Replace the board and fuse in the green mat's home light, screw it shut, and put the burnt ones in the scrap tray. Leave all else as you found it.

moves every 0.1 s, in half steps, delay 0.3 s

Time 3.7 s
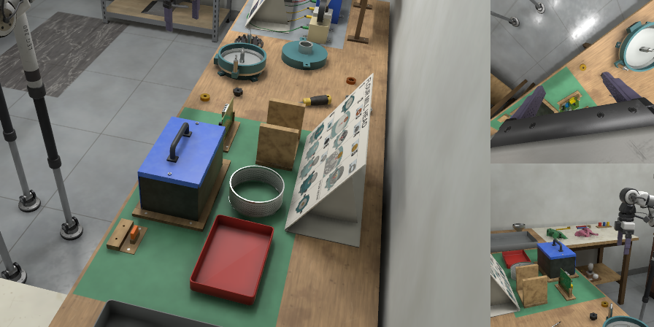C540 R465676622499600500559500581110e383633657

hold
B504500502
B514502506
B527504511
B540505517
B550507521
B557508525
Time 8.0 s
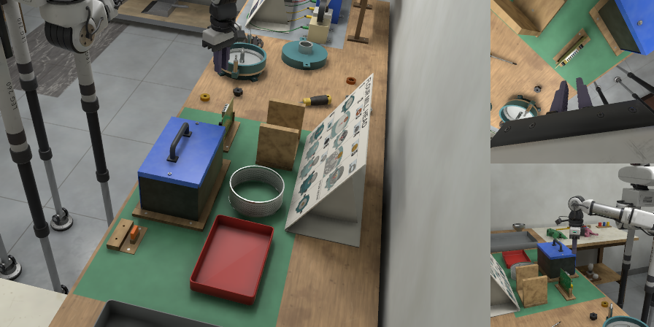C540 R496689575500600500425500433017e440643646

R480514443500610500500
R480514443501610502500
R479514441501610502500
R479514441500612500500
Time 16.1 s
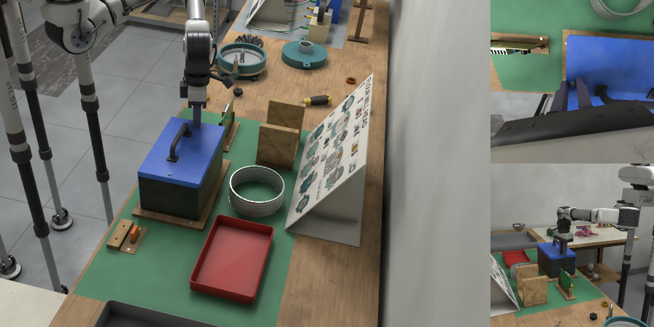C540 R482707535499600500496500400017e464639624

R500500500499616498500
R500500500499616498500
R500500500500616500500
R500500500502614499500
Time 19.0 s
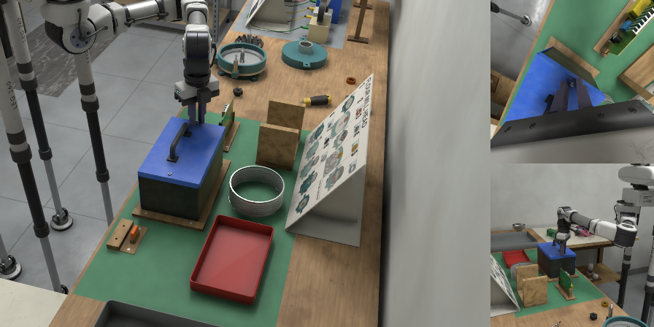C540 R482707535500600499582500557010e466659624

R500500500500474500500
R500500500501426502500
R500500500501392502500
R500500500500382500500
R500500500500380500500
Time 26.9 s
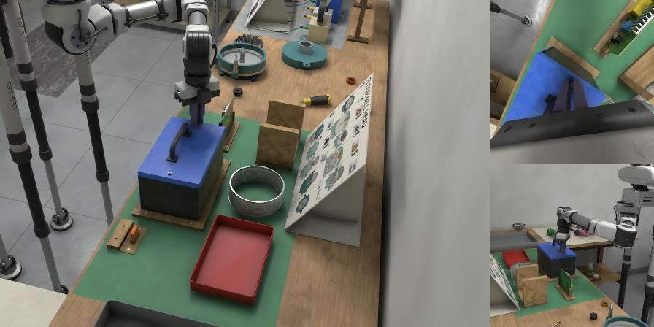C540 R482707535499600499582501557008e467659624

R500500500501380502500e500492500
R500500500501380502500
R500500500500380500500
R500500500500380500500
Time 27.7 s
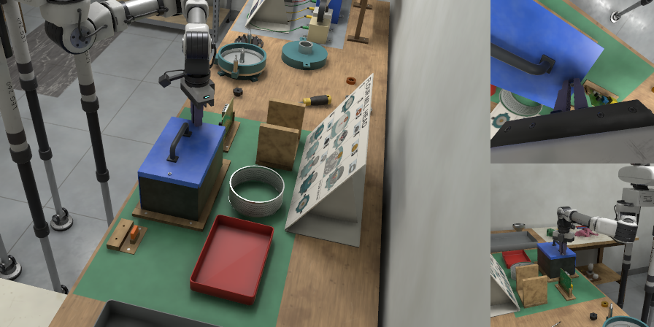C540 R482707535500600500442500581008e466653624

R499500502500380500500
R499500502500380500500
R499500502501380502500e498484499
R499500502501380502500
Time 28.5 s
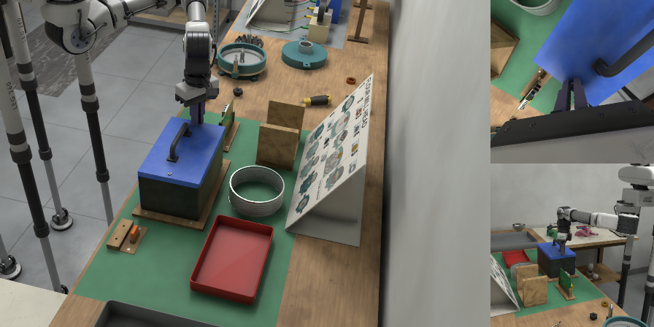C540 R482707535500600499434500425008e465646624

R498500501500380500500
R498500501500380500500e495476497
R498500501501380502500
R498500501499380502500
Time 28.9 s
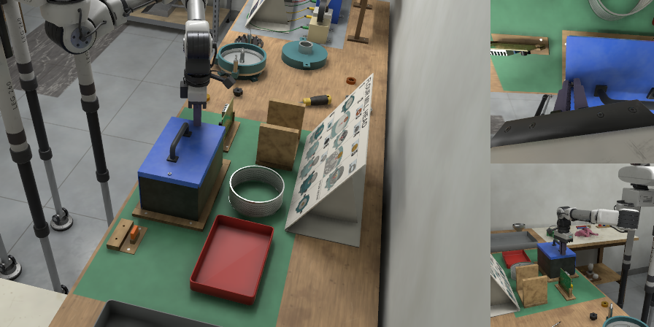C540 R482707535500600500517500401008e464640624

R498500499501406502500
R498500499500454500500
R498500499500488500500
hold
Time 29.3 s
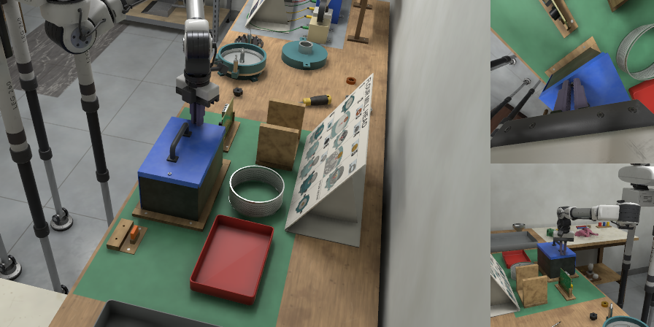C540 R482707535500600499587500451008e463634623

hold
R498500499501502502510
R498500499501502502509
hold
R500500500
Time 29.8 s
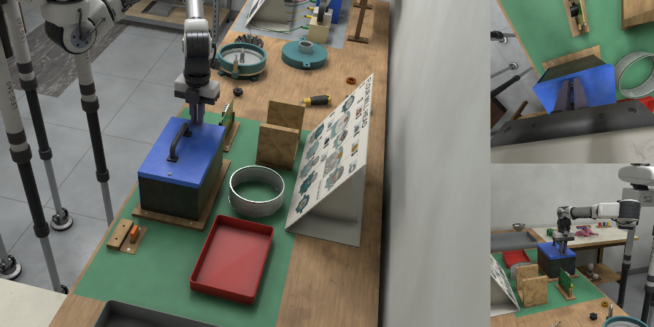C540 R482707535500600500596500471008e462632622

R502500501500526500500
R502500501499574498500
R500498500499608498500e505534509
R500498500500620500500
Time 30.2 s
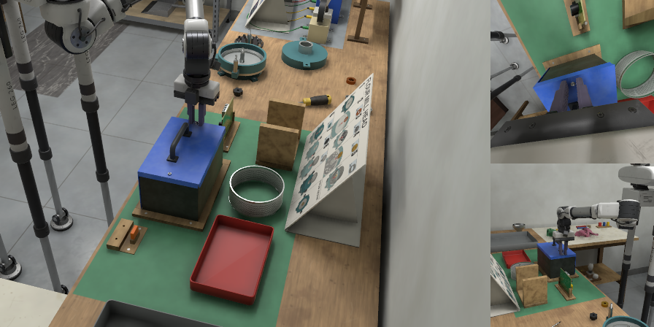C540 R482707535500600500595500470017e463632622

R500500500500620500500
R500502500500620500500
R500500500500620500500
R500500500499620498500
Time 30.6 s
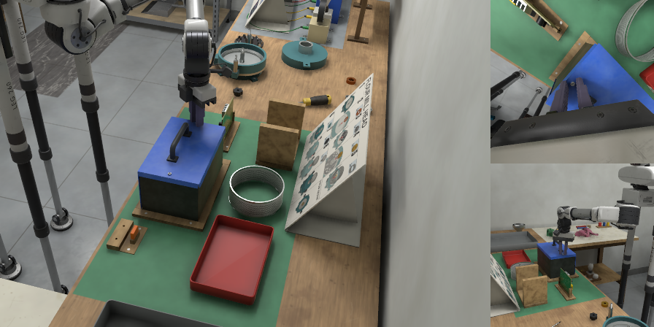C540 R482707535500600500554500416017e464638624

R500500500499620498500
R500500500500620500500
R500500500502622499500
R500500500499622498500
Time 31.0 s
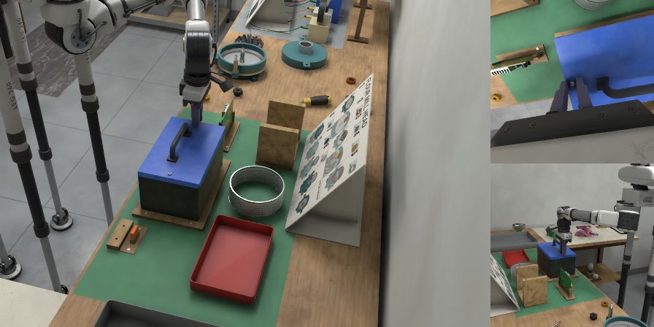C540 R482707535500600499469499405017e465643624

R500500500499620498500e504528499
R500500500500620500500
R500500500502620499500
R500500500500620500500
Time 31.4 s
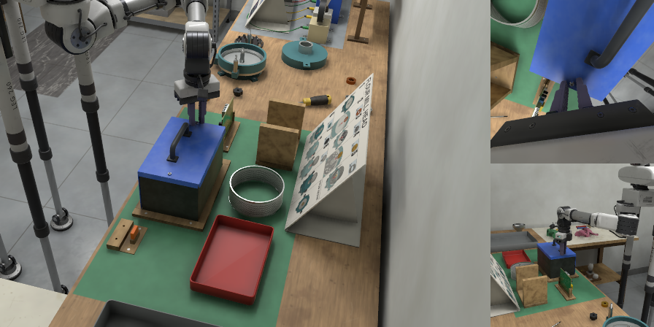C540 R482707535500600500406500466017e465648625

R500500500500620500500
R500500500499620498500
R499500498499620498500
R500500500502620499500
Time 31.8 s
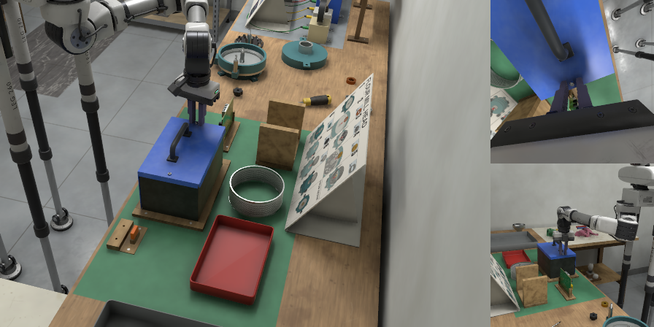C540 R482707535500600500414500551017e466653624

R500502500502620499500
R500502500500620500500
R500502500500622500500
R500500500499622498500
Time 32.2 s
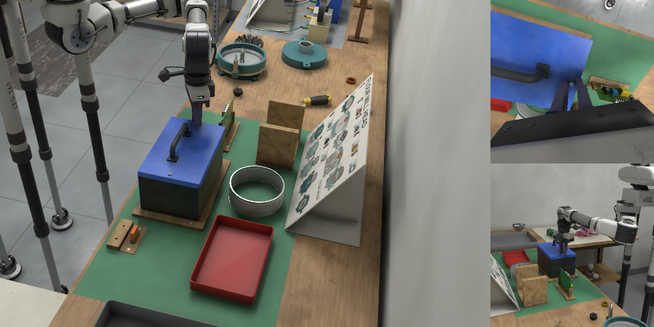C540 R482707535500600500486500599017e466655624

R500500500499594498500
R500500500500546500500
hold
hold
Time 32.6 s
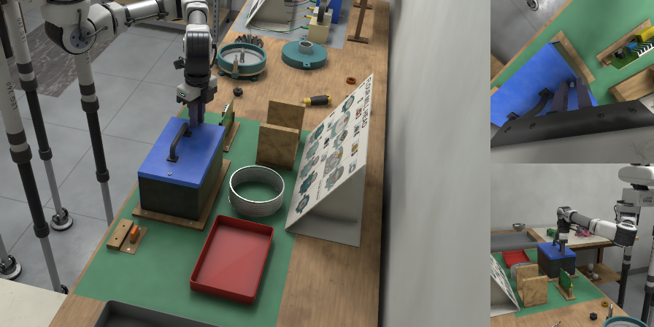C540 R482707535500600499569501572017e467658624

R500500500502498499483
hold
R500500500500500500500
hold
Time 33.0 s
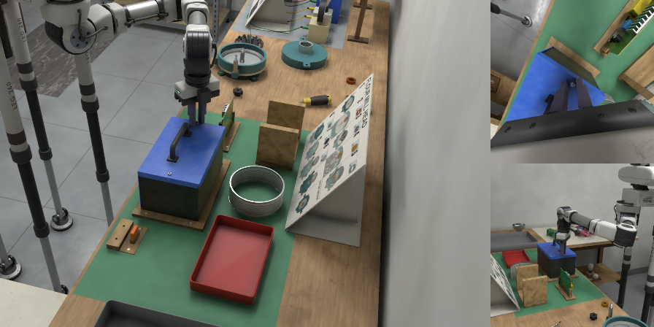C540 R482707535499600499582501557017e467659624

hold
hold
R500500500500492500500
R500500500500450500500e500502500
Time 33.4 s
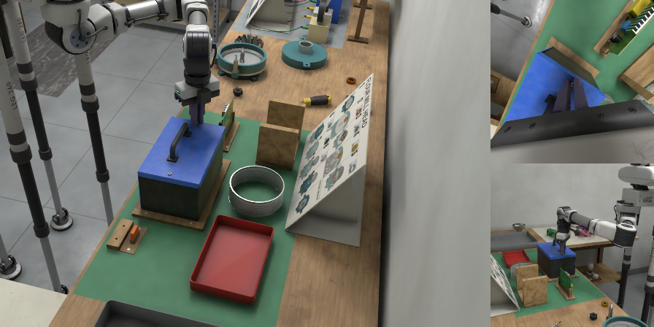C540 R482707535500600500582500557008e467659624

R500500500500406500500
R500500500500384500500
R500500500500380500500
R500500500500380500500e499490502
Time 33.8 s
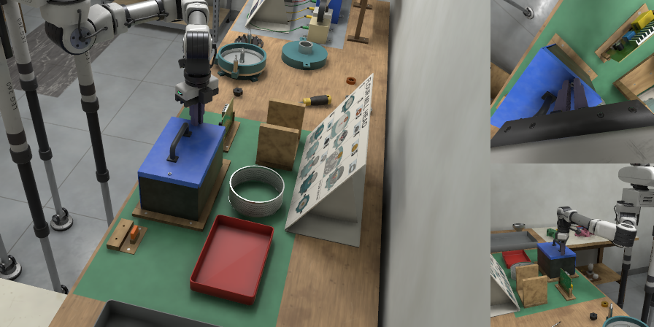C540 R482707535500600500565500576008e467659624

R500500500498380501500
R500500500498380501500
R500500500501380502500
R501500502501380502500e499488498
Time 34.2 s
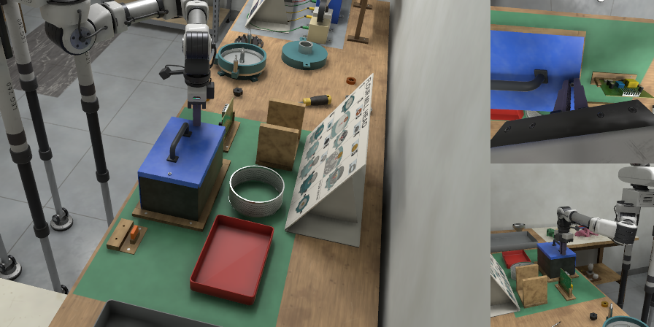C540 R482707535500600500483500599008e467656624

R501500502500380500500
R501500502500380500500
R499500502500378500500
R499500502500378500500
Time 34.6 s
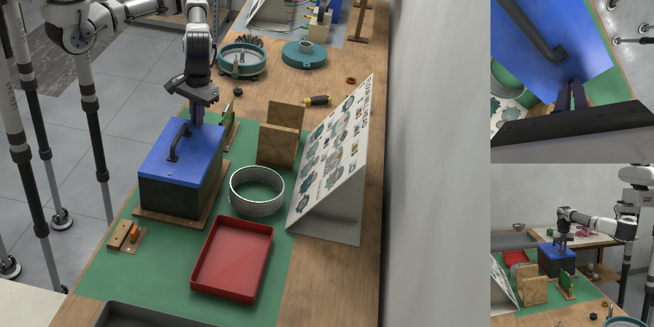C540 R482707535500600500412500548008e466653624

R499500502501380502500e497484503
R499500502501380502500
R498500501501380502500
R498500501501380502500
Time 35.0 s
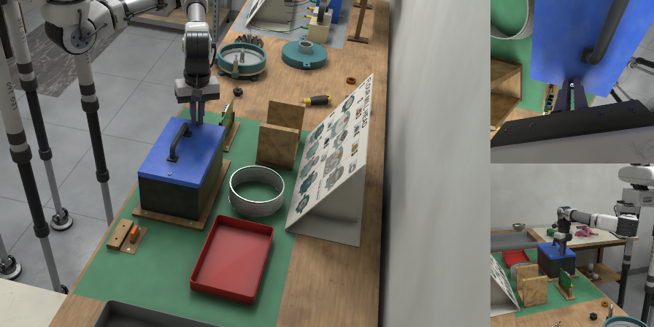C540 R482707535500600499408500461008e465649624

R498500501501380502500e496480501
R498500501500380500500
R498500501500380500500
R498500501501380502500
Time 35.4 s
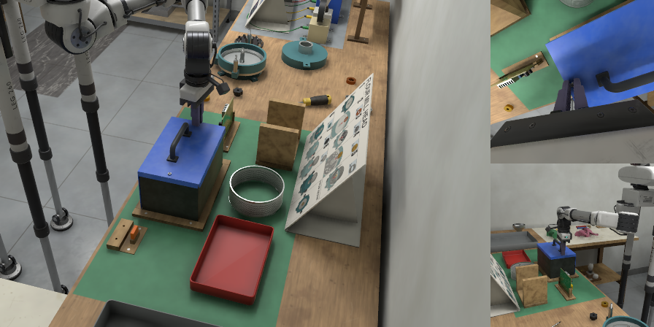C540 R482707535500600500472500404008e465644624

R498500501499380502500e495478497
R498500501499380502500
R498500501501388502500
R498500501500428500500
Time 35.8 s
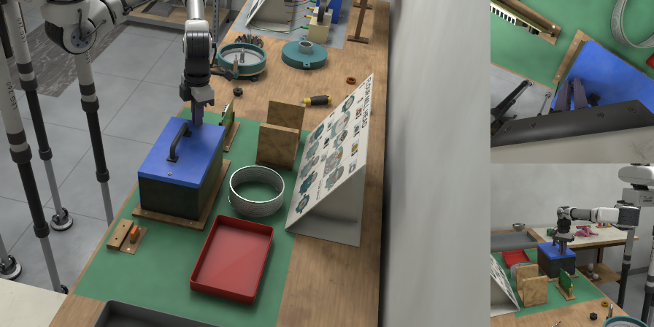C540 R482707535500600500557500418008e464639623

R498500501500474500500
hold
hold
R498500501501500502510
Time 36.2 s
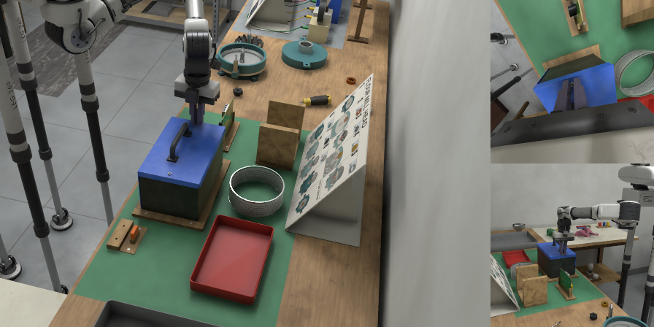C540 R482707535500600499595499470008e463634623

R498500501501500502509
hold
hold
hold
hold
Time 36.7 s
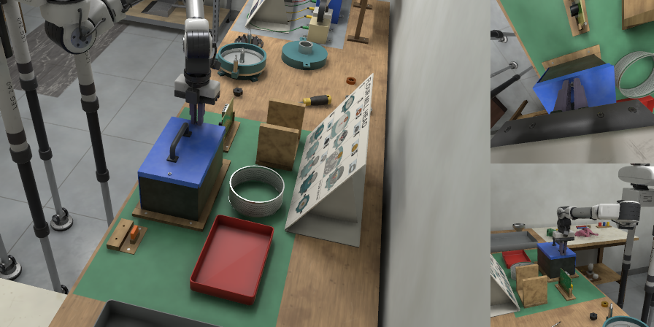C540 R482707535500600499596500471013e463634623

R502500499500528500500
R502500499499576498500
R499500498499608498500e507534504
R500500500502618499500
R500500500502620499500
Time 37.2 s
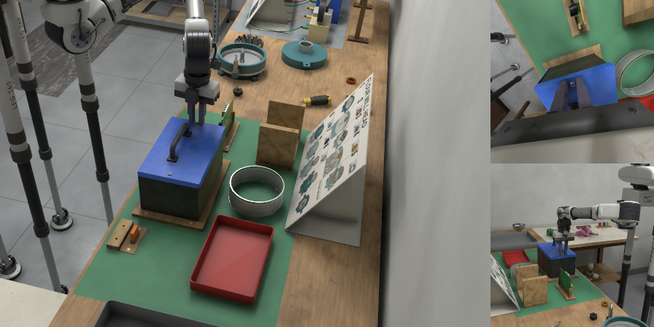C540 R482707535499600500593500463017e463634623

R500500500499620498500
R500500500499620498500
R501500502500620500500
R500500500500620500500
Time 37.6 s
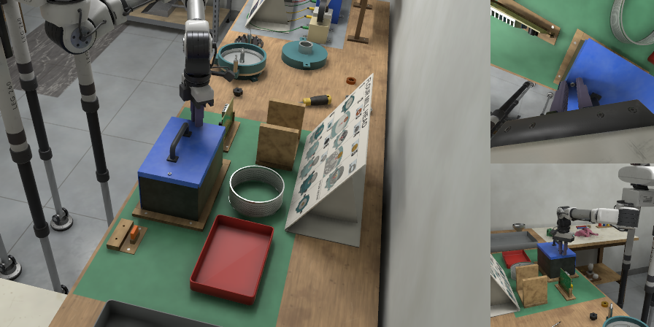C540 R482707535500600500535500406017e464640624

R500500500500620500500
R500500500500622500500e504528501
R500500500499622498500
R500500500499620498500
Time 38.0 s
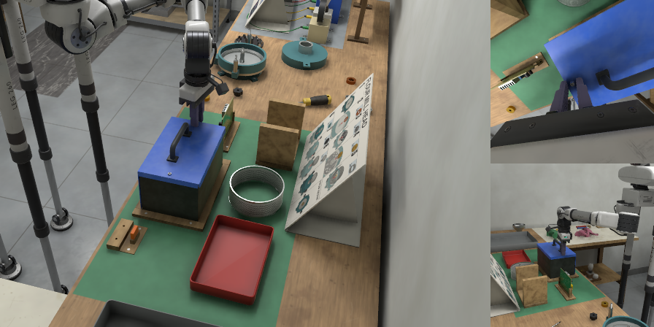C540 R482707535500600500449500414017e465645624

R500500500502620499500
R500500500502620499500
R499500498500620500500
R500500500500620500500
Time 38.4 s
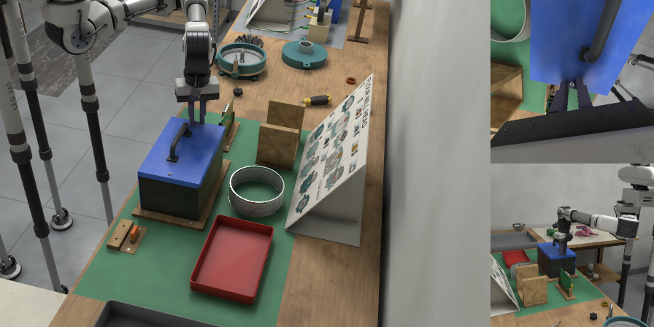C540 R482707535500600499401500487017e465650625

R500500500500620500500
R500502500500620500500
R500502500499620498500
R500500500499620498500
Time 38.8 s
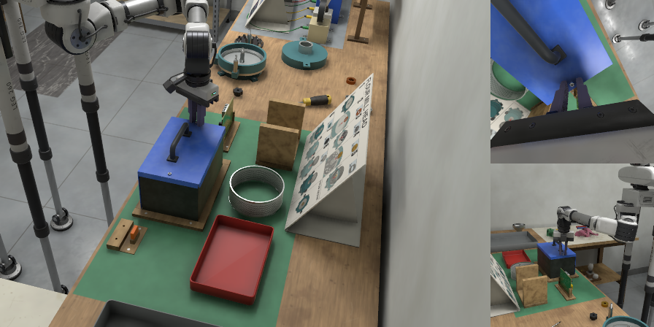C540 R482707535500600500428500569017e466654624

R500500500500620500500
R500502500502620499500
R500502500501620498500
R500500500499594498500e501516498
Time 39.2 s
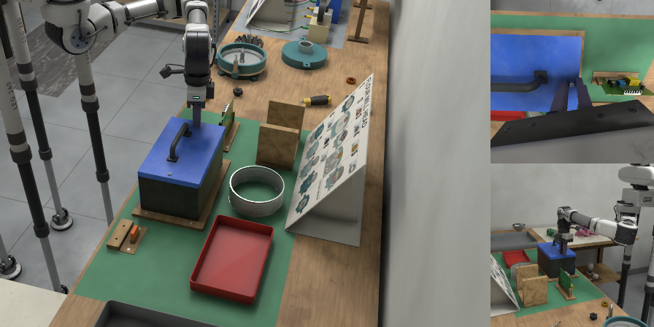C540 R482707535500600499509501600017e466657624

R500500500500546500500
hold
hold
R500500500500500500500
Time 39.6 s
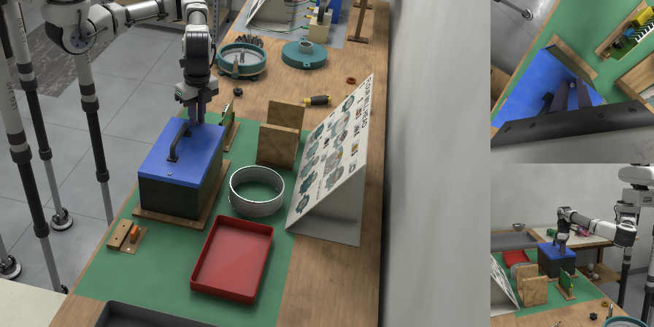C540 R482707535500600500579500561017e467660624

hold
hold
R500500500500500500483
hold
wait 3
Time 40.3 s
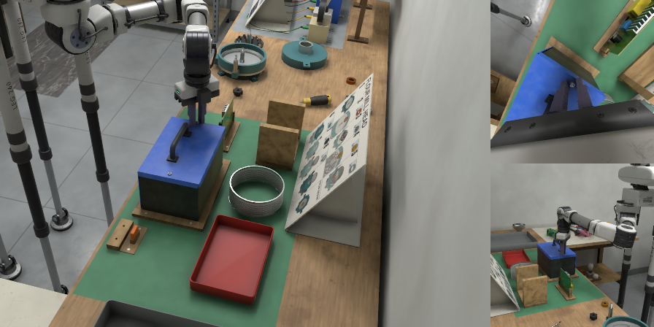C540 R482707535500600500582500557017e467660624

hold
R500500500500472500500
R500500500500426500500
R500500500500392500500
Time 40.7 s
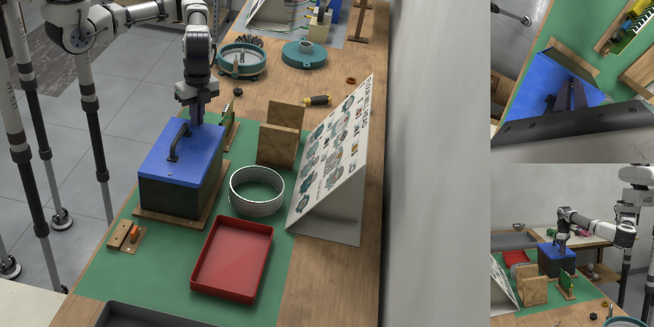C540 R482707535500600500582500557008e467660624

R500500500501382502500
R500500500499380502500
R500500500500380500500e499490502
R500500500500380500500
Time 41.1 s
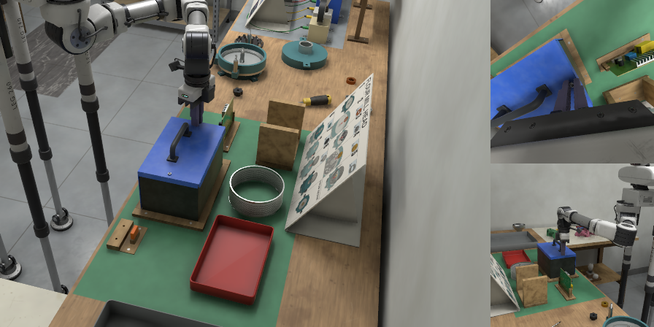C540 R482707535500600500537500593008e467658624

R500500500500380500500
R500500500500380500500
R501500502500380500500
R501500502498378501500e495490505
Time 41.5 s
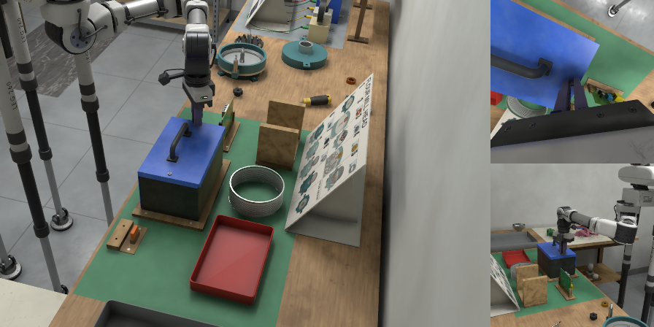C540 R482707535500600500451500587008e466655624

R501500502499378502500
R499500502501380502500
R499500502501380502500
R499500502500380500500e496484501
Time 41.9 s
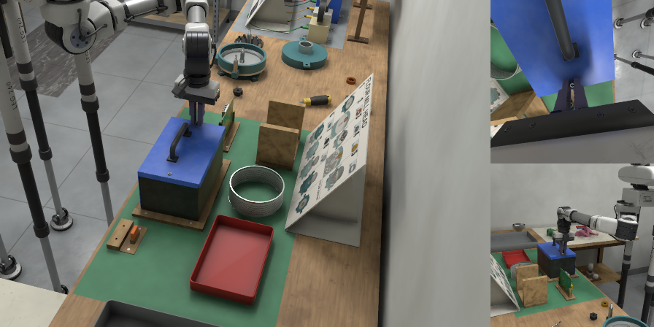C540 R482707535500600499401500516008e466652624

R499500502501380502500
R498500501501380502500
R498500501501380502500
R498500501501380502500
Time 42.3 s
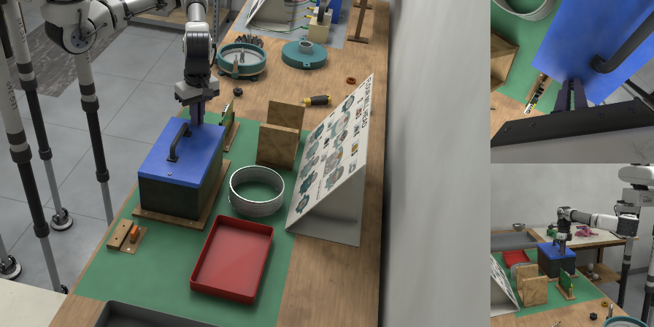C540 R482707535500600499426500433008e465648625

R498498501501380502500e497478497
R498498501501380502500
R498498501501380502500
R498496501501380502500
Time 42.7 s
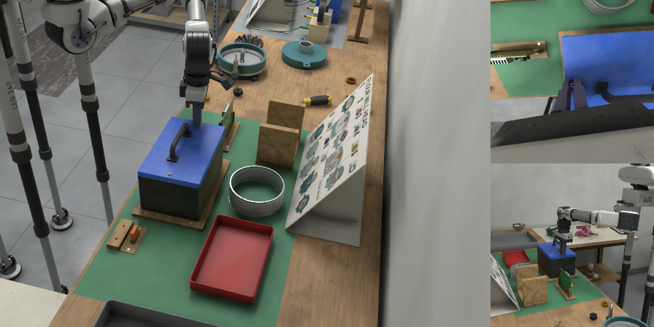C540 R482707535500600499505499400008e464643624

R498496501501380502500e495472495
R500498500500406500500
R500500500500454500500
hold
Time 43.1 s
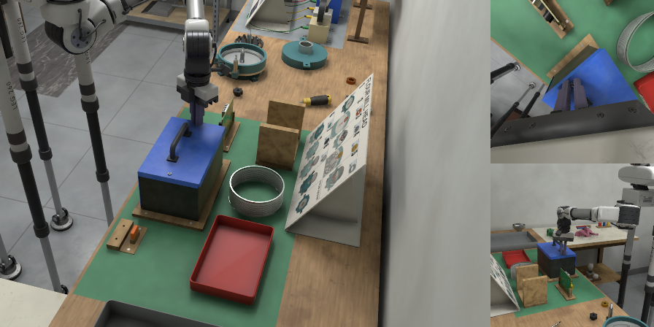C540 R482707535500600500581500442008e463637623

R500500500500498500500
hold
hold
R500484500500504500500
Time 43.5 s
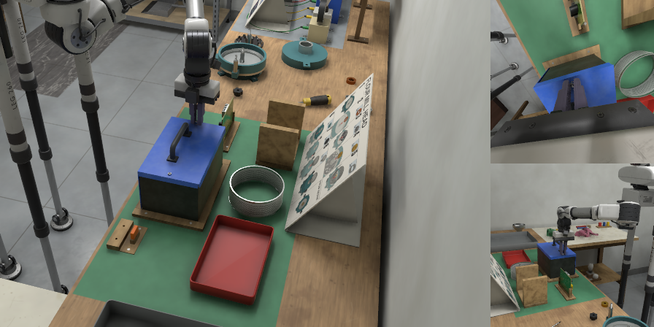C540 R482707535500600500595500470008e463634623

R500466500500512500500
R500448500500536500500
R498436499500560500500
R493434490500572500500e505500495
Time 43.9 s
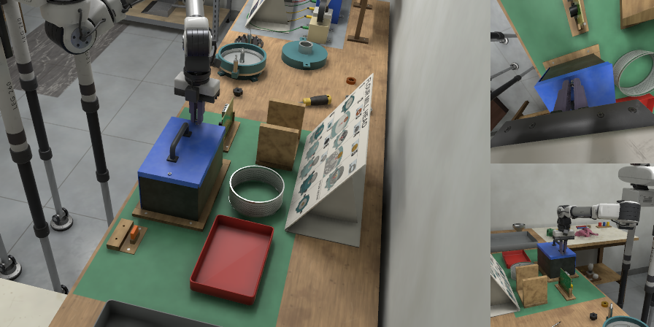C540 R482704535500600500595500468008e463634623

R487442477500572500500
R475462455502576499500
R463482438502584499500
R452494420500596500500
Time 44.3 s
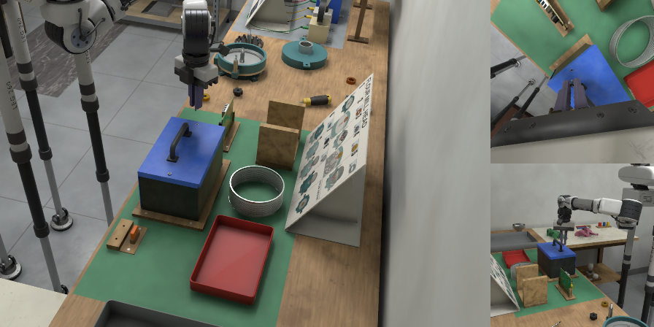C540 R481691534500600499572500431008e462632623

R447498409500606500500
R444500406500612500500e555528401
R445500403500614500500
R445500403498612501500
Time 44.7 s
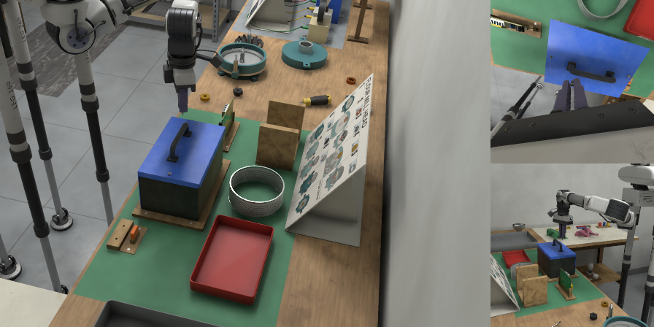C540 R472687519500600500514500401008e470633612

R444500406498612501500
R444502406498612501500
R445504408500612500500
R448514411499608498500
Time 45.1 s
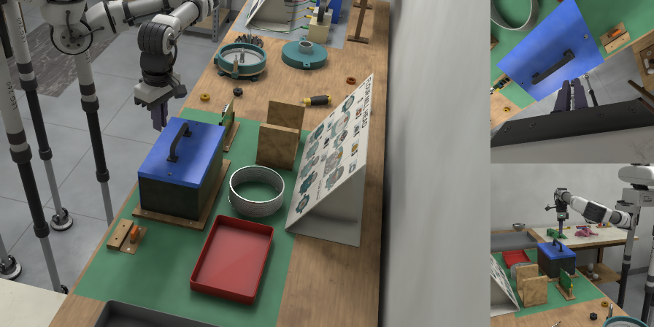C540 R460687498500600500435500424008e480638589

R452528418498600499500
R462548434498572501500e498542421
R471564448498542501500
R479584464498518501500
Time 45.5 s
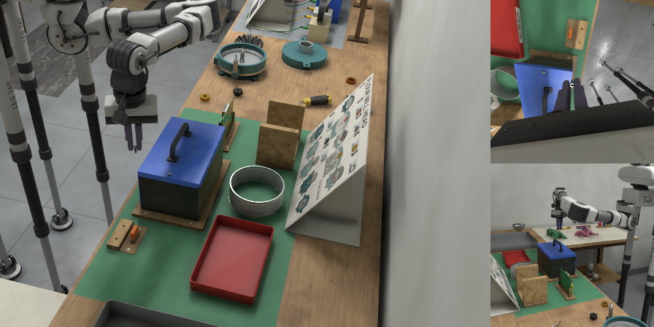C540 R449689479500600501400500495008e483642564

R488602479
R495614491
R501612498
R502592499500500500500
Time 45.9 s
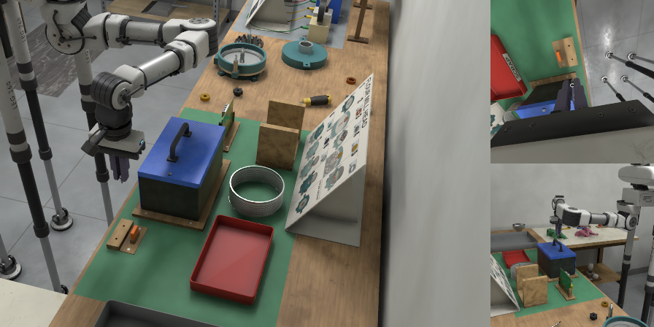C540 R443705469500600500403500523008e483651551

R500564500
R500534500
hold
R501500502
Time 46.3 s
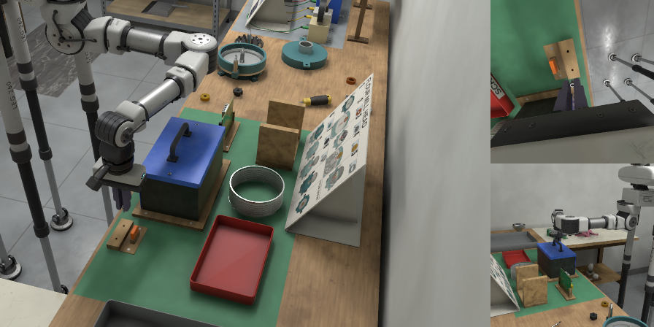C540 R442727468500600500403500523008e483662549

hold
hold
hold
hold
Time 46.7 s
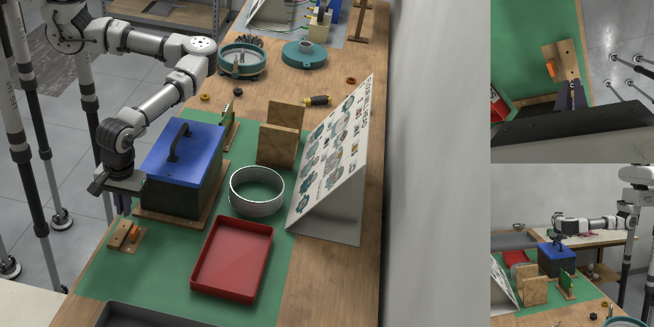C540 R442729468500600500403500523008e483664549

R499502498
R499506496
R499510496
R496510495
R496510495
R497510497
R499510496
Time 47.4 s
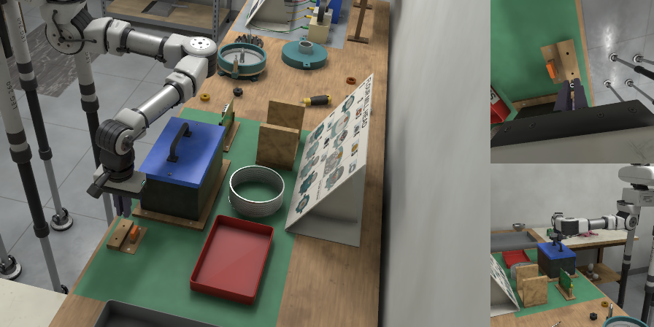C540 R442731468500600500403500523008e483664549

R499510496
R499510498e500512500
R500510500
R500510500
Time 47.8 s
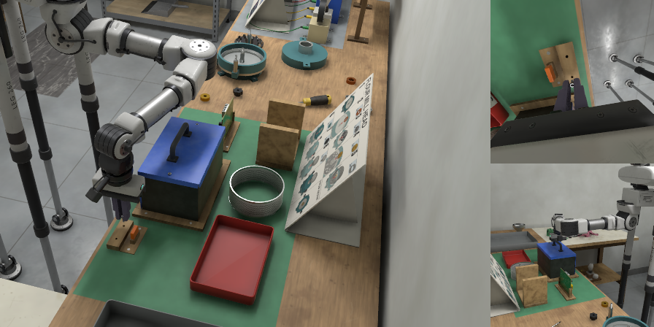C540 R442733467500600500403500523008e482665548

R500508500
R500506500
R500504500
R500506500
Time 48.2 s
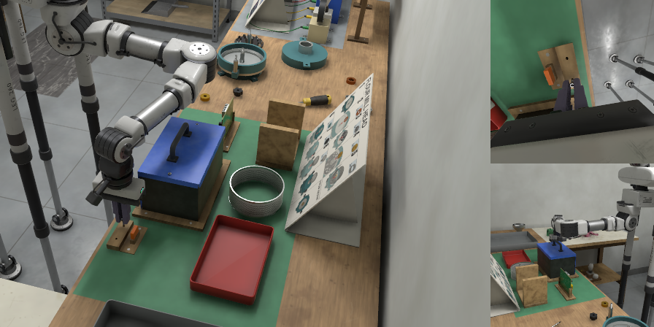C540 R442735467500600500403500523008e482667547

R500506500
R500508500
R500510500
R500508500
